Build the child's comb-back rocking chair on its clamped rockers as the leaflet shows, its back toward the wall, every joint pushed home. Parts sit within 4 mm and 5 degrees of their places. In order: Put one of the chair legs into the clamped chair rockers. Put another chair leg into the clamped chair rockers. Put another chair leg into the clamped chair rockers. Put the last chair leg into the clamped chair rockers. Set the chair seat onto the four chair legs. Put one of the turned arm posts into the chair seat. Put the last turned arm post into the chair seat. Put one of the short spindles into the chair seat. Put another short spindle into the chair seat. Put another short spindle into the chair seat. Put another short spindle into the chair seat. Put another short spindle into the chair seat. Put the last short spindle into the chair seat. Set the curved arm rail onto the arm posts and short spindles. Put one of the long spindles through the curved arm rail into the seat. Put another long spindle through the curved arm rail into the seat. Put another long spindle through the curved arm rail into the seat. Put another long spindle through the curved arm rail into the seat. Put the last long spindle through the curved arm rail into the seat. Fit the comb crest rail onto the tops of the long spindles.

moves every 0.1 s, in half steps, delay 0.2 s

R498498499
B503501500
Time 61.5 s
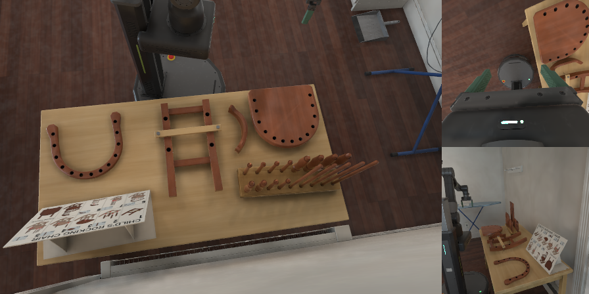C572 R593729457500600500489500401110e513627476

B512504500
B525509499
B537513498
B546516498
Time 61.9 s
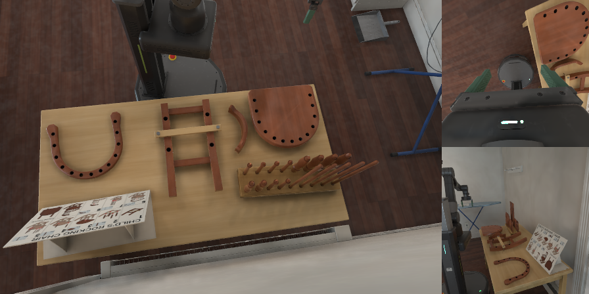C572 R597728457500600500489500401110e518627477

B552519498
B556521498
B558521498
R499500502 B557520498
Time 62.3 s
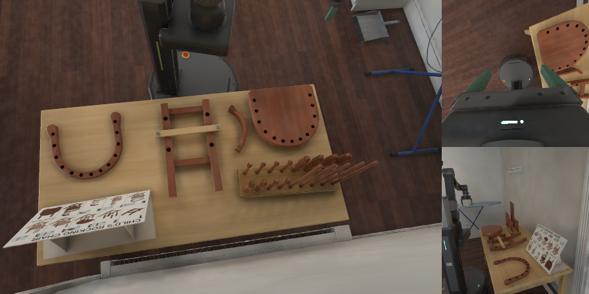C572 R621729462500600500488500401110e541627483

B553518498
B547516498
B538514498
B527510499
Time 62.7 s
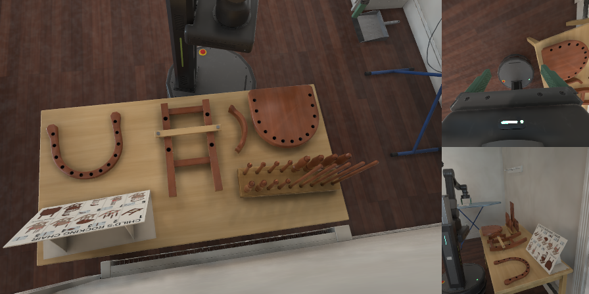C572 R648729468500600500488500401110e566627488

B516506499
hold
hold
hold
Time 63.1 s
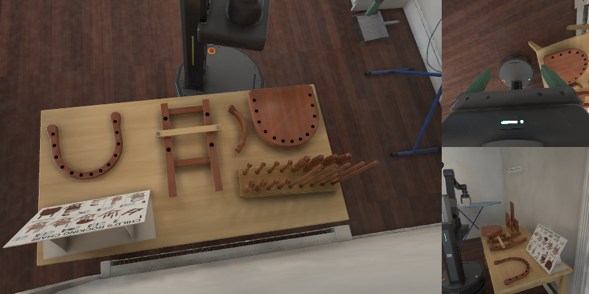C572 R654729469500600500488500401110e574627490

hold
hold
hold
hold
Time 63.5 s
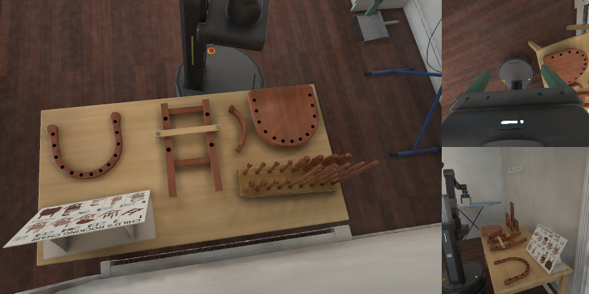C572 R653729469500600500488500401110e574627490

R488504474500502500460
R475508446499504497460
R465512421499504497460
R459512408499506497500
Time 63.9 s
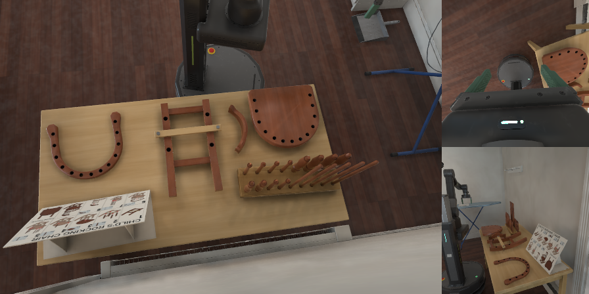C572 R651730463500600500486500401110e573627488

R457514401499508497500
R457514401497508497460
R457514401497508497478
R457512401497510497500
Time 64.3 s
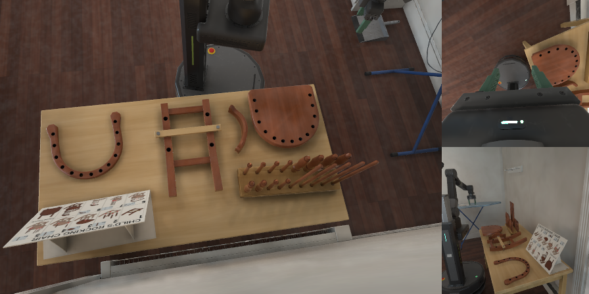C572 R642733442503600499481500402049e572627482

R457512401497512497500
R457512401496514494500
R457512401496516494500
R457512401496516494500
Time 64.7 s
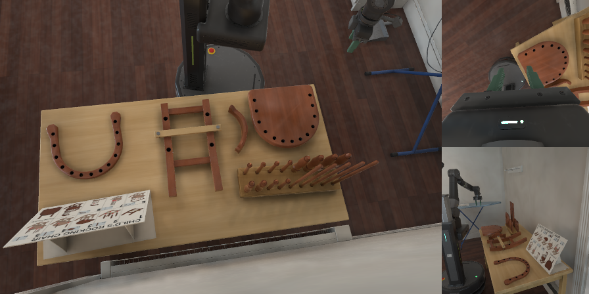C572 R631737417507600497471499404048e572628475

R459512402496516494500
R459510402496516494500
R457512401496518494500
R459512402494518493500
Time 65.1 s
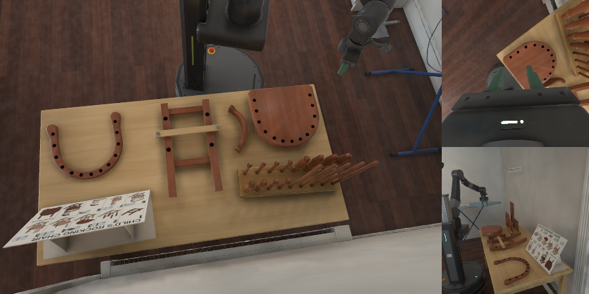C572 R623739398510599495461499408048e573630465

R459512402494516493500
R457510401496516494500
R457510401498514495500
R459512404498514495500
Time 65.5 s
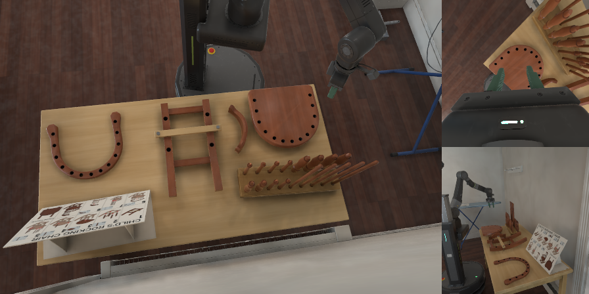C572 R614742375514599490449499414048e573635452

R459512404496512494500
R459512404495510496500
R459516404497510497500
R458522406499508497500
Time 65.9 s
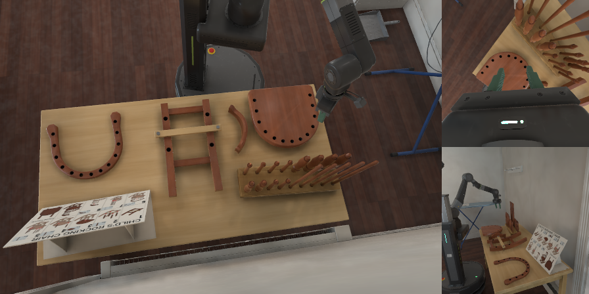C572 R604745351517598487441499420048e572641438

R459530408497508497500
R465536417497506497500
R475538442499504497500
R484536469498504499500
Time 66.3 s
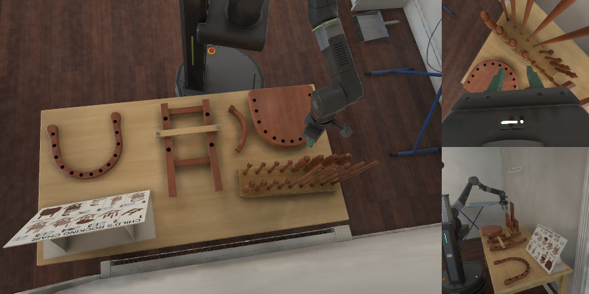C572 R595753331518597486437501423048e571652423

R493520489
hold
hold
hold
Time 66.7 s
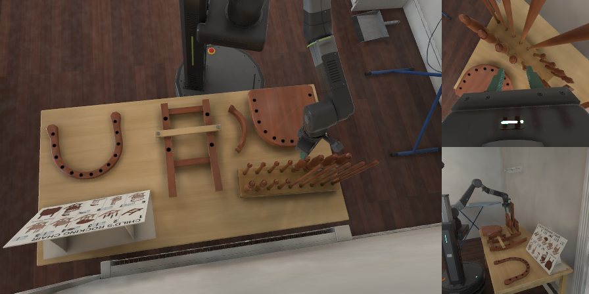C572 R594757328518597485436500424048e570656419

hold
hold
R499496504
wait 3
R512504496
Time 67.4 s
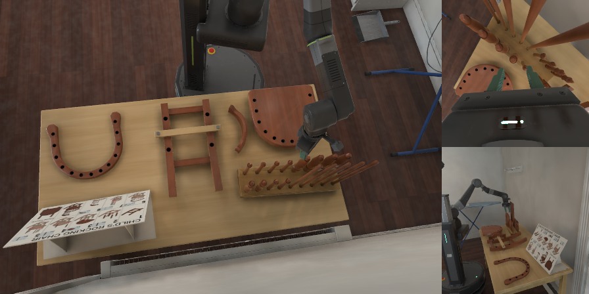C572 R594757328518597484436500424048e570656419

R522508491
R522514491500498500500
R517520494
R510534497
R502550501
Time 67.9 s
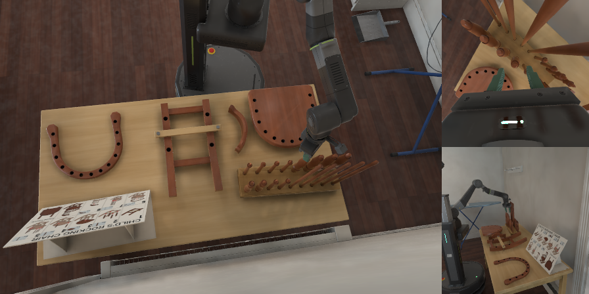C572 R598759326518597485436500423048e573659416

R499558502
R499556502
R499552502
R499548502
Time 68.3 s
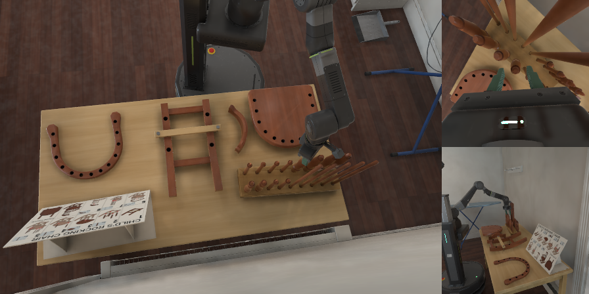C572 R599772326518597485436500423048e575664412

R499540502
R499528504
R499514504
hold
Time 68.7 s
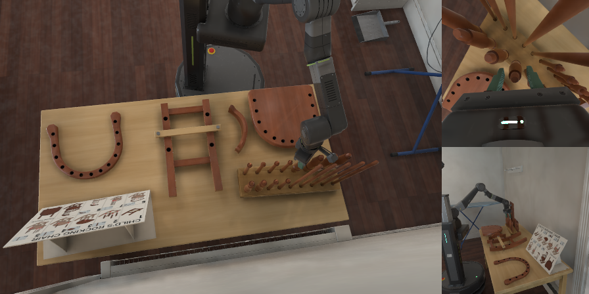C572 R599781326518597485436500423048e576669409

R499498502
R499498502500500500460
R499498502500500500460
R499498502500500500460
hold
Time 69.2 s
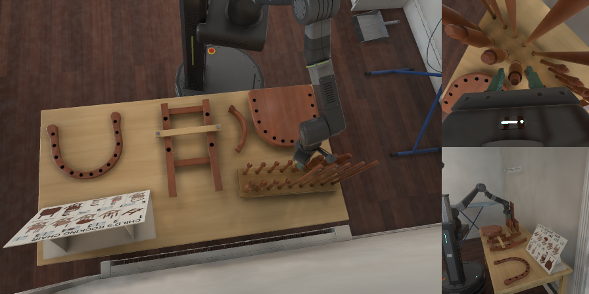C572 R599782326518597485436500423048e576669409

R499498502500500500460
R499498502500500500490
R499498502500500500490
R499498502498500499490
hold
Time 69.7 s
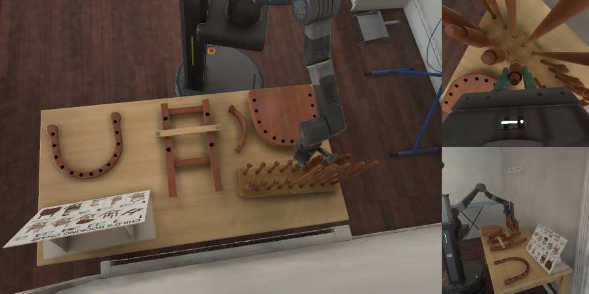C572 R599782326518597485436500423029e576669409

hold
hold
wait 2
R499474502
R497450501
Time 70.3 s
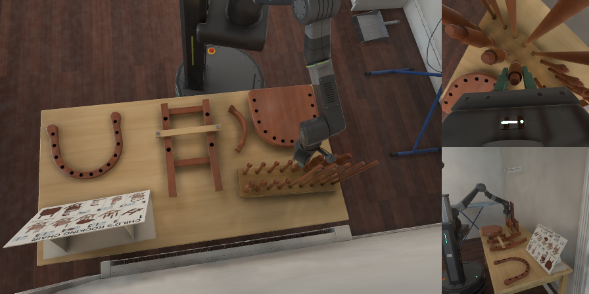C572 R599782326519597484436500423029e576669409

R493440508
R482444519
R460456539
R440472559
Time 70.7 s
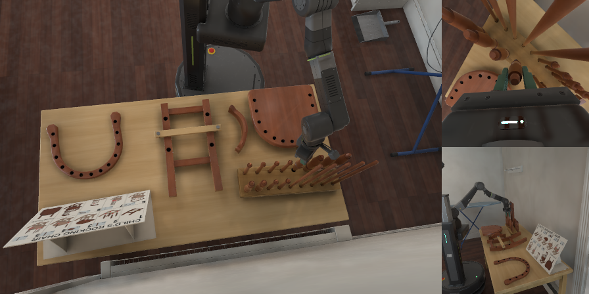C572 R597771328519597484436500423029e574662414

R426486569502502501500
R416498567
R405502555500504500500
R398500541500504500500
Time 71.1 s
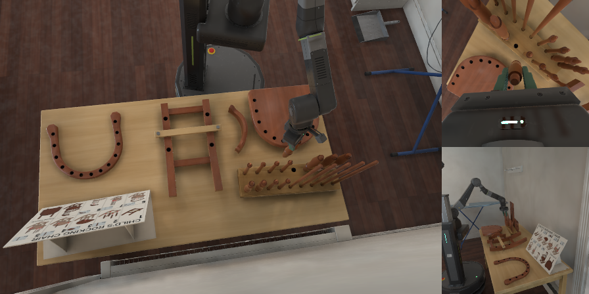C572 R579768343518597484435500424029e565651422

R393498529502504501500
R393498518500506500500
R391498511500506500500
R391496507500508500500
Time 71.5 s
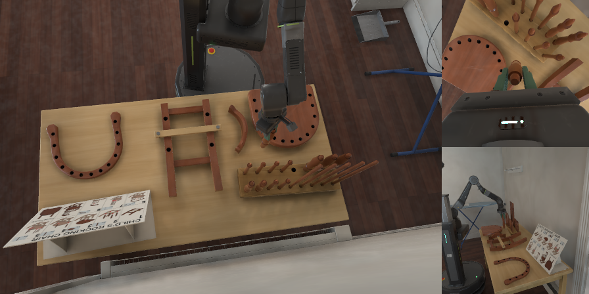C572 R558768348518597483433500426029e554646425

R390494502499512502500
R389494500499514502500
R390494498502516501500
R391494496502520501500
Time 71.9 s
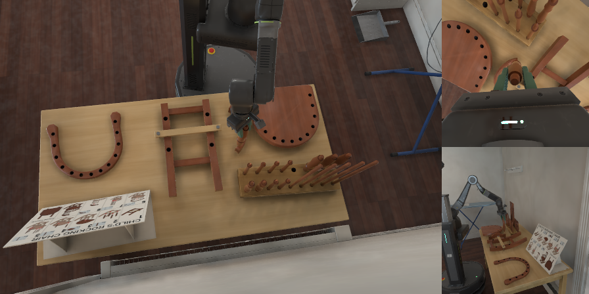C572 R531767349517597482426500433029e542646425

R392494492499524502500
R391494494499526502500
R389496493500528500500
R390498492500530500500
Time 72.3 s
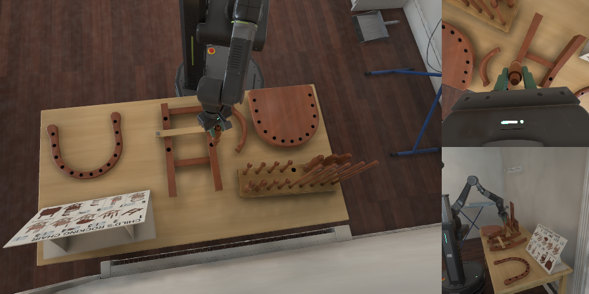C572 R506766347513597480415501448029e530648424

R392500492499530502500
R391504494499526502500
R394510493499522502500
R402518494499518502500
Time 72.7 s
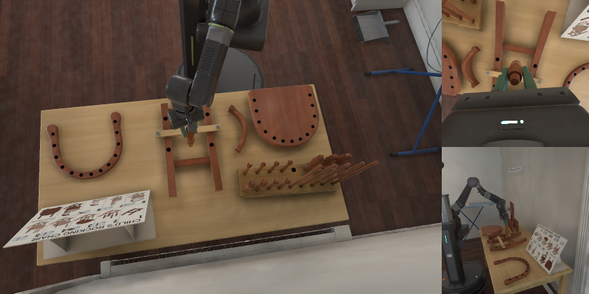C572 R484766346509597478406500465029e519652422

R429526495500512500500
R460528498500508500500
R485516501
R497504501
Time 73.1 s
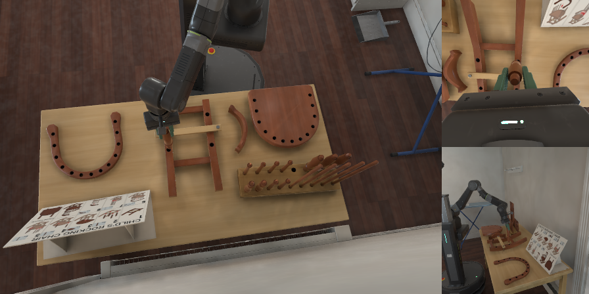C572 R468772345507597477403501475029e510660418

R501498503
hold
hold
hold
R504498500
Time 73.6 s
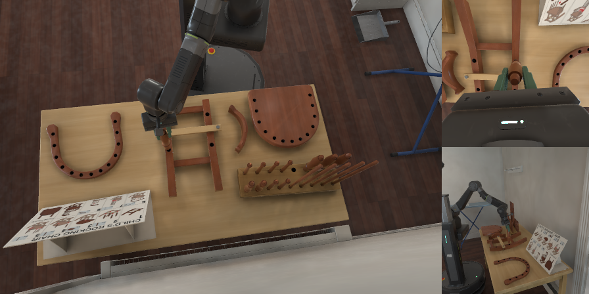C572 R467773345506597477403500475029e509660418

R506498500
hold
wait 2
R502508501
R503518499
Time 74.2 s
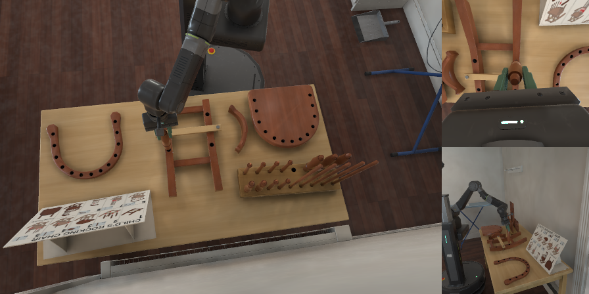C572 R468773345506597477403500475029e509660418

R503524499
R502524501
R503522503
R501520503
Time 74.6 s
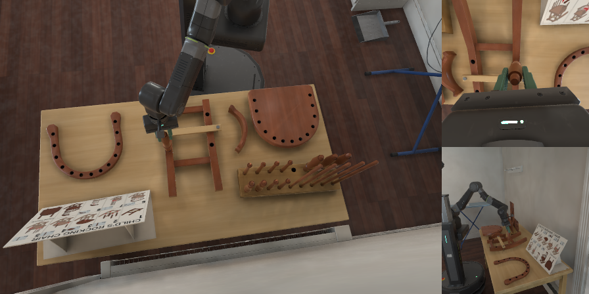C572 R468778344506597477403501475029e508663416

R502510501499500502500
R502502501
hold
hold
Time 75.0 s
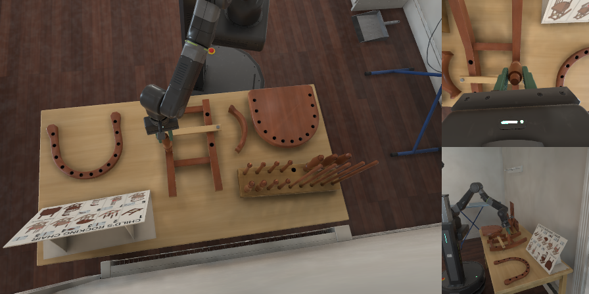C572 R468781344506597477403500475029e508664415

R501502503500500500514
hold
hold
R502502501
hold
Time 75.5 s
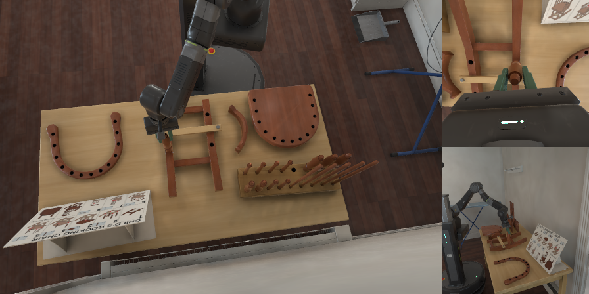C572 R468781344506597477403500475038e508664415

hold
hold
hold
hold
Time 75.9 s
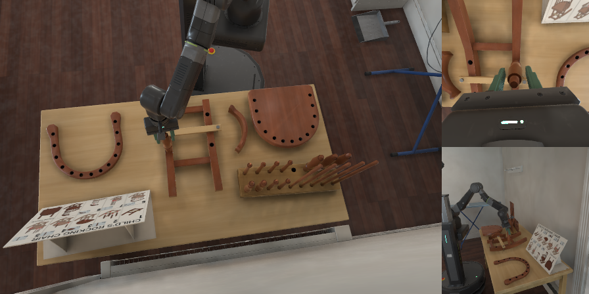C572 R468781344506597477403500475043e508664414

hold
hold
hold
hold
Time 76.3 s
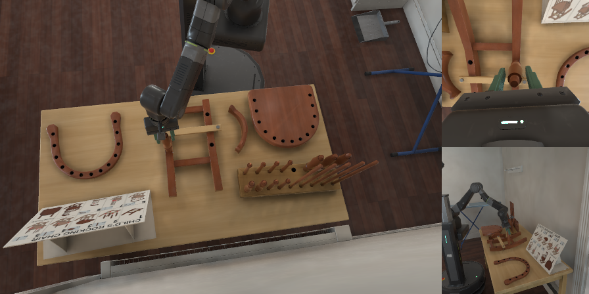C572 R468781344506597477403500475043e508664415

hold
hold
R501474503
R501448503
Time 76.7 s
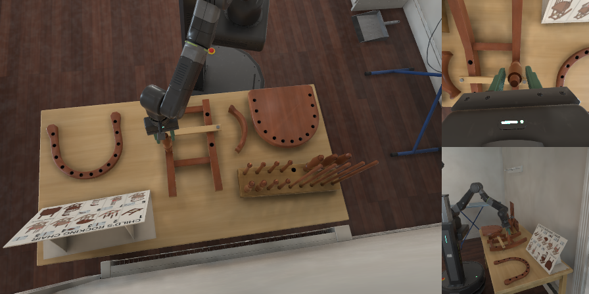C572 R468781344506597477403500475043e508664415

R502432501
R504432501500500500504
R508434501
R517442500500498500500
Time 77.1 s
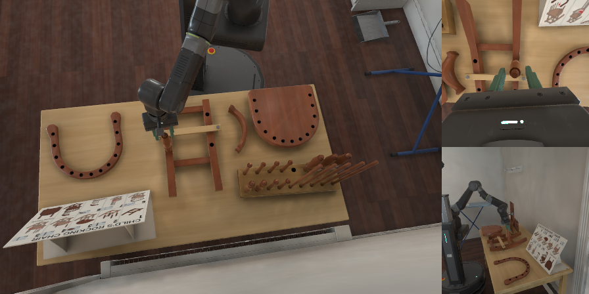C572 R468768344506597477403500475043e510658419

R544452497498496499500
R573462493498494499500
R597476491498492499500
R606488490498492499500
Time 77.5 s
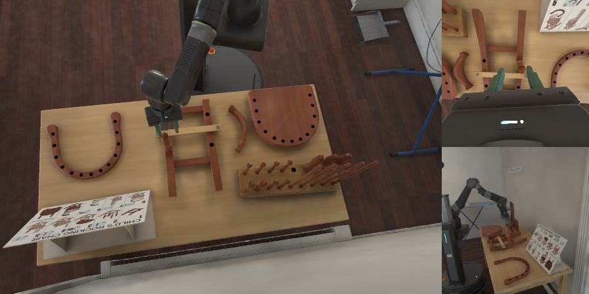C572 R477757343507597476404500472047e517652424

R609494489498490499500
R609498489499486497500
R610500489497484497500
R610502489496484499500
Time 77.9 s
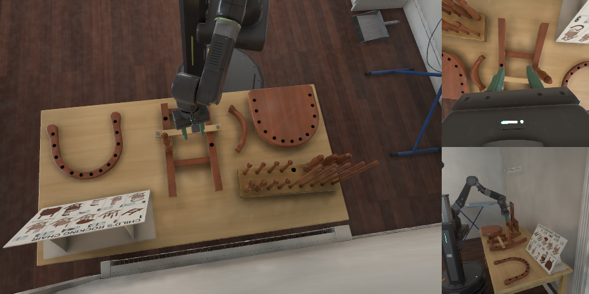C572 R503756340510596476407501463047e528648425

R610502489496484499500
R610500489497482497500
R610498489495480496500
R609498489495480496500
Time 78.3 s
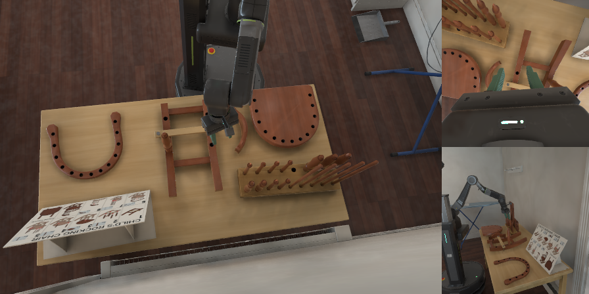C572 R528757337515596475413501451047e538646425

R609498489497480497500
R609500489497480497500
R610498489497482497500
R610498491497484497500
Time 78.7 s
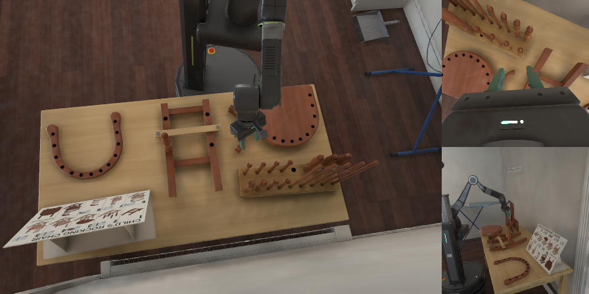C572 R552757334521595475421501439047e548647424

R608498491496484499500
R609498489496486499500
R608498491497488497500
R606498490497488497500
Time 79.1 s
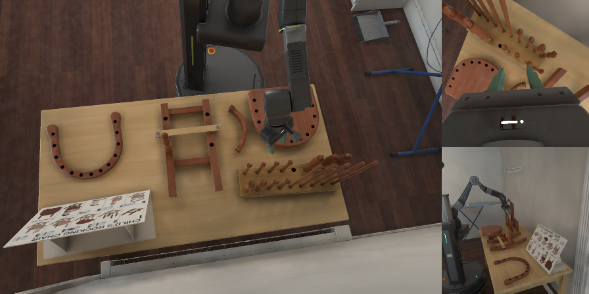C572 R573757331524594475428500431047e559649423

R606502490497490497500
R606506490498492499500
R603514491498494499500
R595522490499494497500
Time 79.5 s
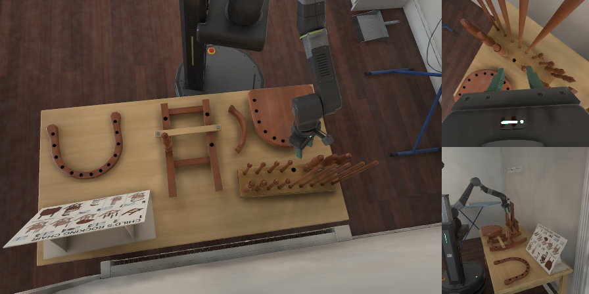C572 R597757328527593476433500425047e569653421

R566528494499496497500
R535530498498496499500
R513518500498498499500
hold
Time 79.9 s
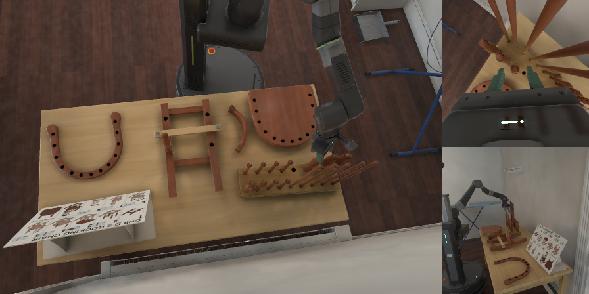C572 R612763327528593476436500423047e578659418

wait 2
R499498502
R497498501
hold
R497498503
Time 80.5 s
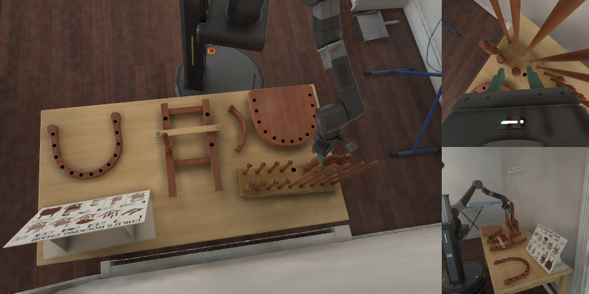C572 R613764326529593476436500423047e578660418

hold
hold
hold
R497516501
R499536502
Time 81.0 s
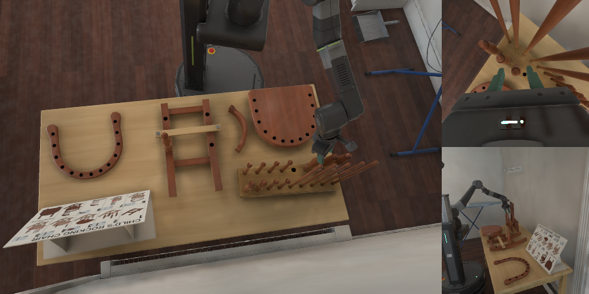C572 R612765327529593476436500423047e578660418

R499546502
R499548502
R499544502
R499538502
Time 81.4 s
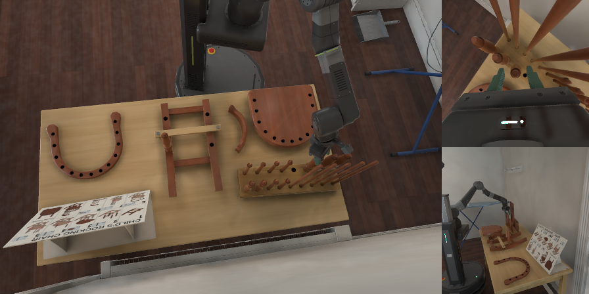C572 R612774326529593476436500423047e579664414

R499530504
R497522503
R497512501
hold
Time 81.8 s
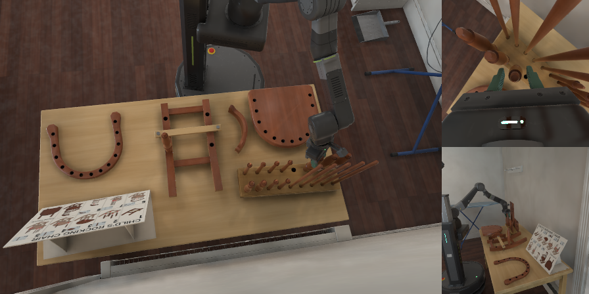C572 R612781327529593476436500423047e580668412

hold
R499496502500500500460
R499496502500500500460
R499498502500500500460
R499498502
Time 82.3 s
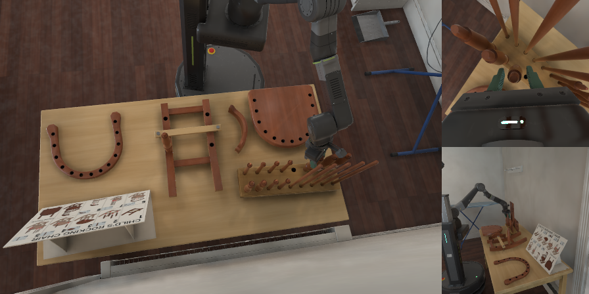C572 R612782327529593476436500423037e580668412

R499498502501500498469
hold
R499498502500500500500
hold
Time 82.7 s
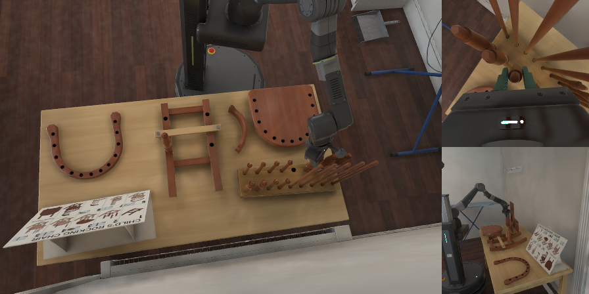C572 R612782326529593476436500423030e580668411

hold
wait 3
R499476502
R499452504
R491444507
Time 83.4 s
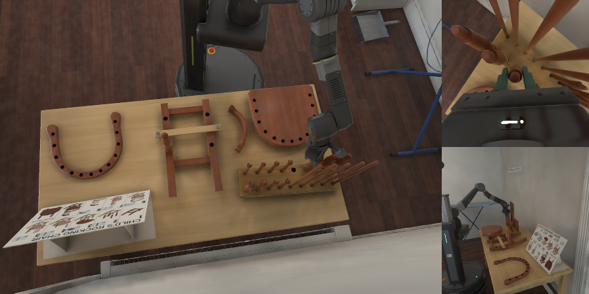C572 R612780326529593476436500423030e580667412

R477450511500502500500
R446458519500506500500
R421464530500508500500
R405474538500508500500
